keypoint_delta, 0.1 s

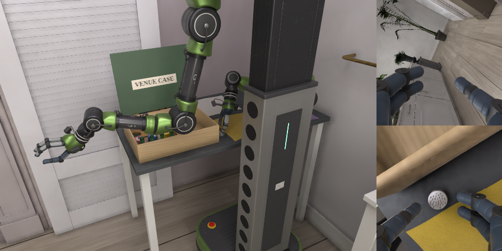R 148 669 1251, -21 98 2, 4 -2 100, 50, tips 0 -34 145, 12 33 147, -12 33 147. L -567 570 879, -88 22 -41, 5 93 37, 44, tips 0 31 146, 12 -30 147, -12 -30 146. Base. Camera 715, -2 46 89, 100 4 0

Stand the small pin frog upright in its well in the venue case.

R496512498502501505500501496t500499501i500500500m500500500 L500500500500504501500496498t500500500i500499500m500499500 B500500500
